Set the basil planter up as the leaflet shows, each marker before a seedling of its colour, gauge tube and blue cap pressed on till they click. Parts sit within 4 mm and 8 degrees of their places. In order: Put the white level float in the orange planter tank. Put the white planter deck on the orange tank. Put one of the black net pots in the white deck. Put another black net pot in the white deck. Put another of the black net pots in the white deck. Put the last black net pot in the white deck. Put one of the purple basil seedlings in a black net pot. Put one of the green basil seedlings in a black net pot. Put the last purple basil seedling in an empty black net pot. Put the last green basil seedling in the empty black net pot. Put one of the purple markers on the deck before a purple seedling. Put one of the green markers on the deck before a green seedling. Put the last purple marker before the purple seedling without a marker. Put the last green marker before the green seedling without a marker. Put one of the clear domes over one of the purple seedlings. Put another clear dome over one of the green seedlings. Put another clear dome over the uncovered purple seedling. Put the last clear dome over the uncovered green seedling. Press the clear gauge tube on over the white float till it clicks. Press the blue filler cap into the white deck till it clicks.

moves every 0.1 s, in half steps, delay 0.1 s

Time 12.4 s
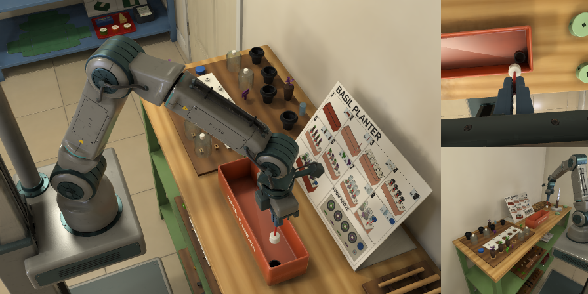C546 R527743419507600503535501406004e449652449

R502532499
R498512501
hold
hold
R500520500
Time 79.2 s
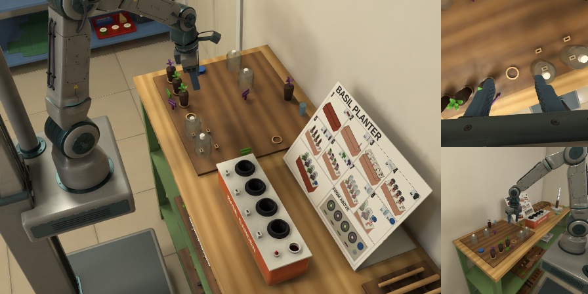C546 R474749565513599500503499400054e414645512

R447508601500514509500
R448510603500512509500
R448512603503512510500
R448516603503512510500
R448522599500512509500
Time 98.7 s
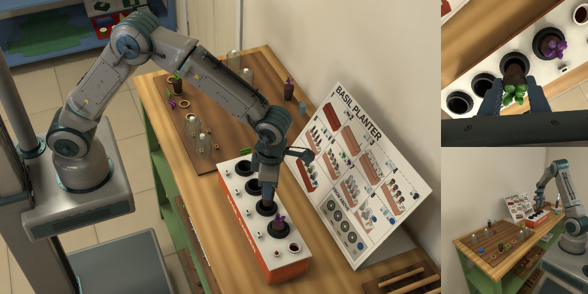C546 R524756454500600500484500401032e452660487

R500542500
R500534500
R498530501
R499526498
R500520500
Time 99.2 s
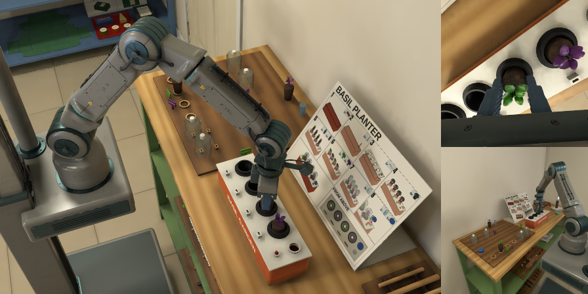C546 R523765454499600500484500401032e455663486

R500510500
hold
hold
R500500500500500500515
hold
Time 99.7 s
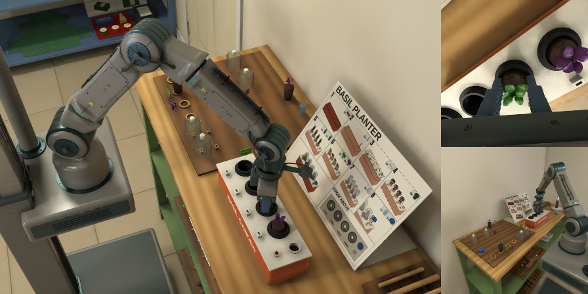C546 R524766454499600500484500401044e456663486

hold
hold
R500486500
R500460500
R503436510
R506422527
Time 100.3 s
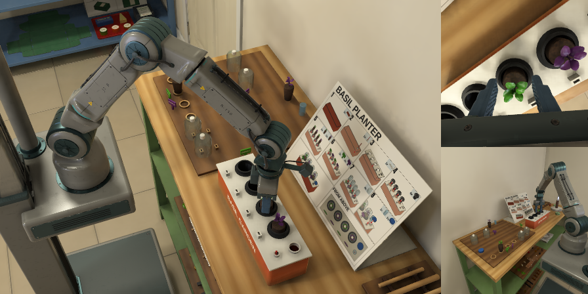C546 R524761454500600500484500401047e453661487

R512428553499500498500
R517448582500500496500
R521468601499500494500
R524478606499500494500
R523484609499500494503
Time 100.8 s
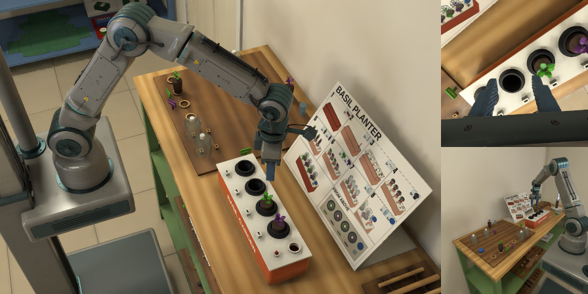C546 R528746473503600499484500401047e447656496

R523488609501500493500
R523492609501500493500
R525496608499500494500
R525498608499500494500
R523500609499500494500e505512550
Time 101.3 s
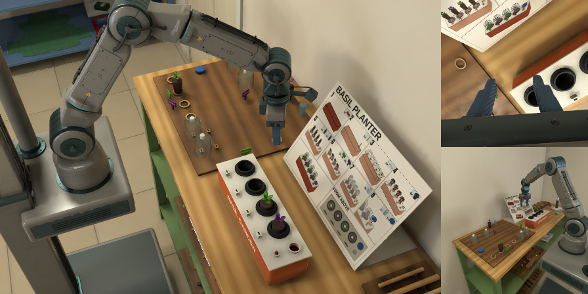C546 R534744501509600498484500401050e447657506

R522500607501500493503
R523504609501500493500
R523506609499498494500
R523506609499498494500
R523508609501500493500
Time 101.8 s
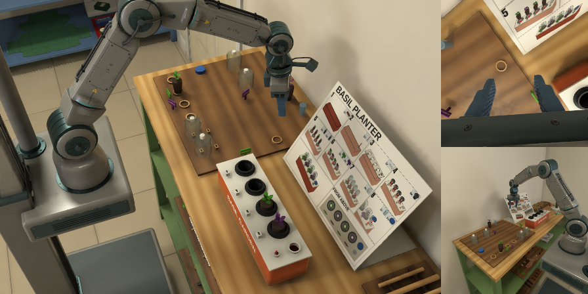C546 R540745530514599497485500401053e450662519

R522510607501500493500
R524514606499500494500
R524516606499500494500
R522520607500500491500
R521522605500500491500
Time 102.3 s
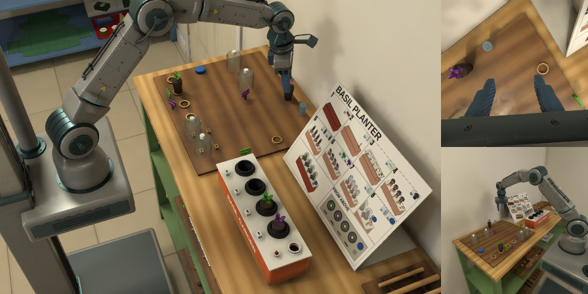C546 R547748558520598497484500401053e455673533

R522530603501500493500
R523540597499500494500
R519546581500500496500
R510546554
R506534527
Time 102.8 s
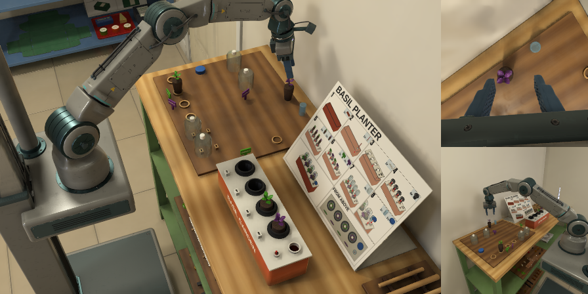C546 R552757582525597495484499401053e461690545

R502516508
hold
hold
hold
hold
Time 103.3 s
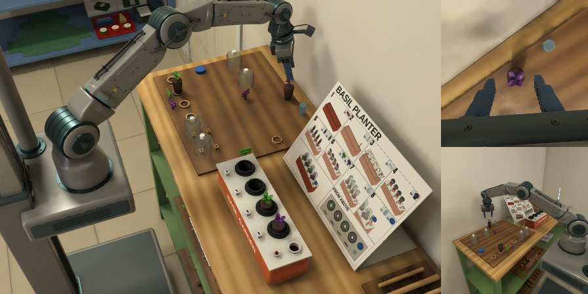C546 R552761584525597496484500401053e461691546

R499526498
R497550499
R497562499
R499554498
R499544498
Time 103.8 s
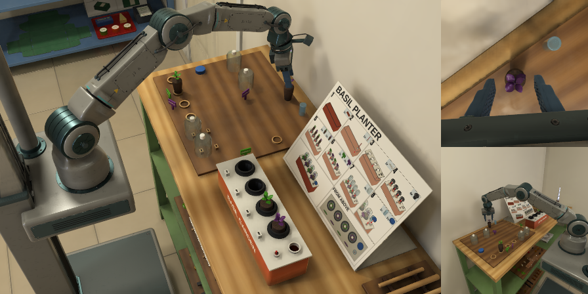C546 R552772584525597496484500401053e462694547

R500532500
R500518500
R500506500
hold
R500498500500500500477
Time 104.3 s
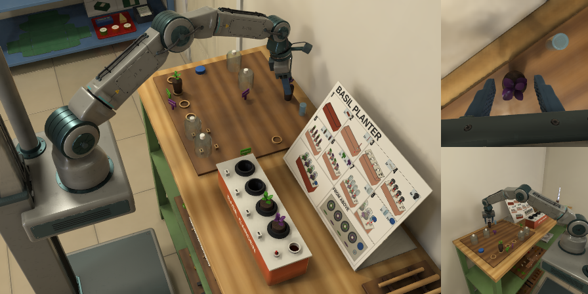C546 R552776584525597496484500401053e463695548

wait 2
R500500500500500500497
R499496498
R498472497
R497444490
R491422468
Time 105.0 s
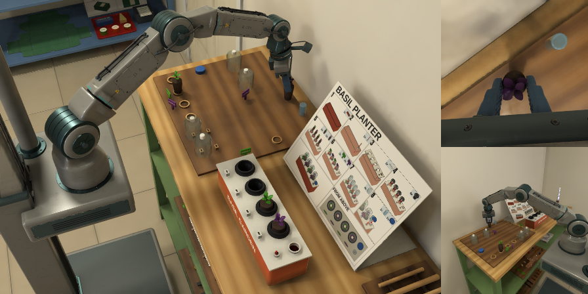C546 R552773584525597496484500401032e462692547

R484414444
R479418422
R474432409
R470446399500500500500
R470454395
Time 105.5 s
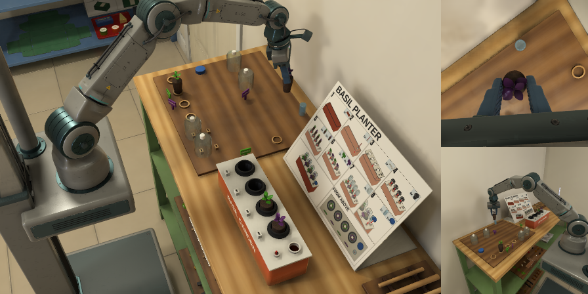C546 R547753566526597496484500401032e452672534

R468462392
R466468393
R468472392
R467474390
R466480388
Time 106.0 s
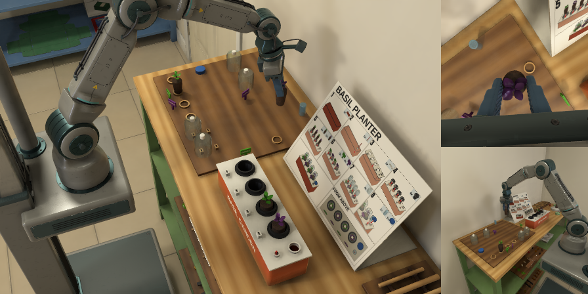C546 R538744538526597497484501401032e442657519

R466484388
R468488387
R468490387
R467494385
R466500388
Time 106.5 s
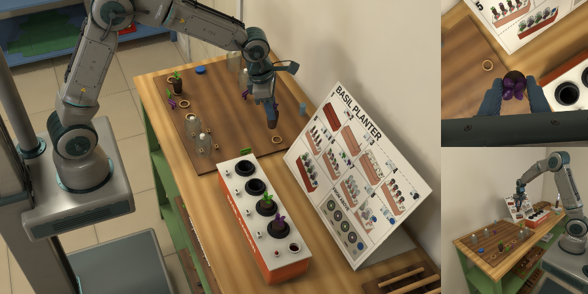C546 R529741508526597496484501401032e433650506

R466504388
R466510388
R469520389
R471530397
R478540425
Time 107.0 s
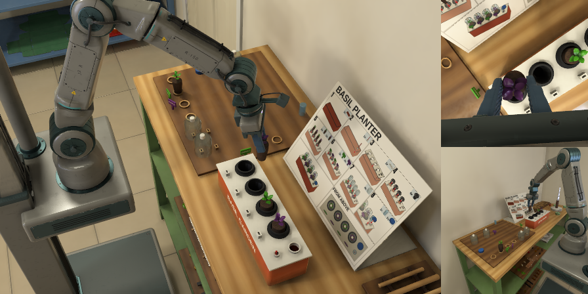C546 R520744479526597497484501401032e429647496

R485544458
R496530484
hold
hold
hold
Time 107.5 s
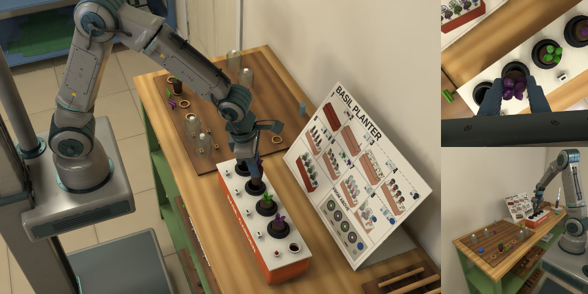C546 R518751471526597496484500401032e431648495

R498518501
R498538501
R498546501
R499542498
R499536498
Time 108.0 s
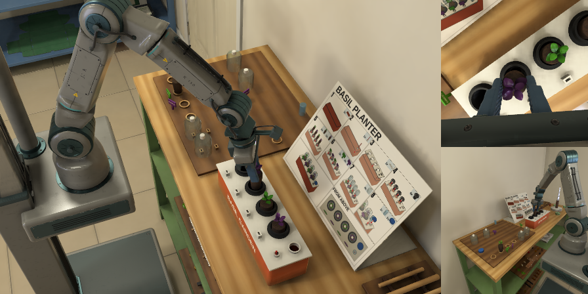C546 R517758471525597496484500401032e436650494

R498532501
R498526501
R500520500
R502510499
hold
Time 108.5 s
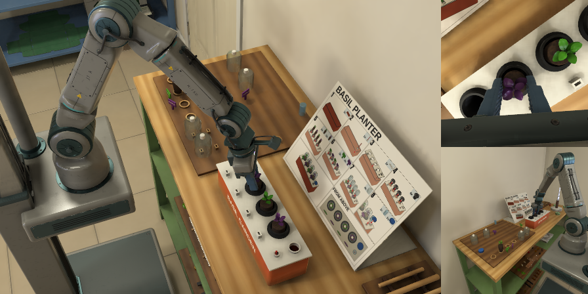C546 R517765471525597496484500401032e439652494

hold
R498500501500500500515
hold
hold
hold
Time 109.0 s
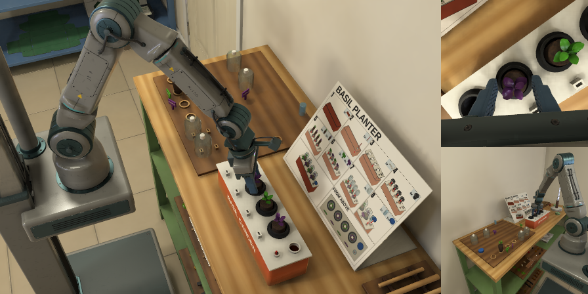C546 R517766471526597496484500401047e439652494

R500494500
R500472500
R499446503
R492426518
R482422538
R469438566500500504500
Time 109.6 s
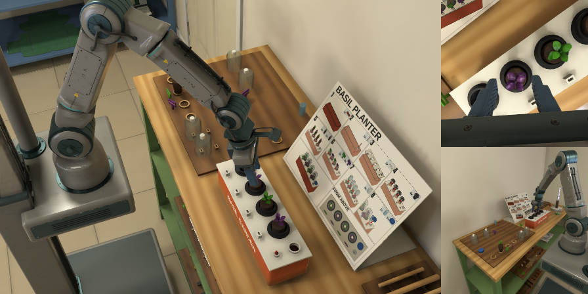C546 R516754474526597496484500401047e429648496

R457460587501500506500
R451476599499500507500
R449482600501500506503
R447488601501500506500
R449492600502500508500
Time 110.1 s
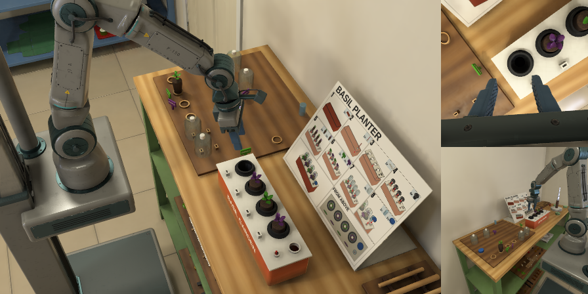C546 R505745497521598497484500401050e415644499

R450496602502500508500
R450498602502500508500
R448500603501498506500
R448500603501498506503
R448504603501500506500
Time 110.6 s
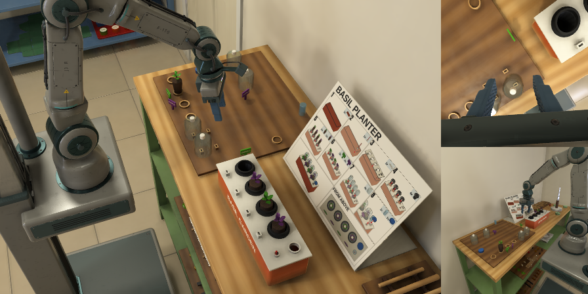C546 R491744524515599498484500401050e410643501

R450506602502500508500
R449508600502500508500
R449508600502500508500
R449510600501500506500
R450512602501500506500
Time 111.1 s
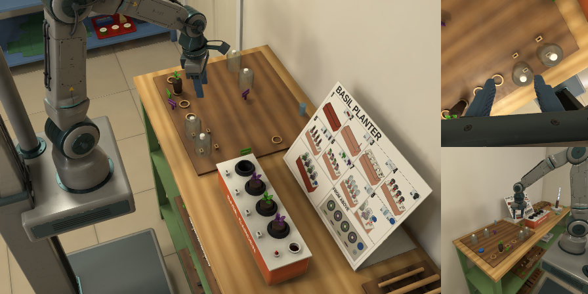C546 R478746551509600499484500401053e412644508

R449516600501500506500
R449518600501500506500
R448522599502500508500
R450528598502500508500e513520559
R452536594501500506500
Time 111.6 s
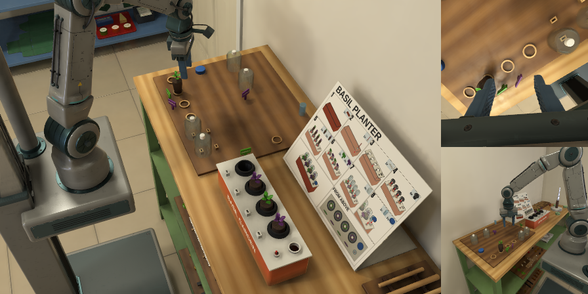C546 R465750577503600499484500401053e416648521

R455544588503500505500
R469546563
R482544538
R491528517
hold
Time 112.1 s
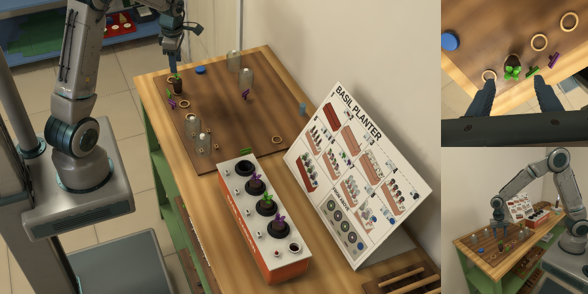C546 R457761594500600500484500401053e420653533

hold
R501498497
hold
hold
R502524499
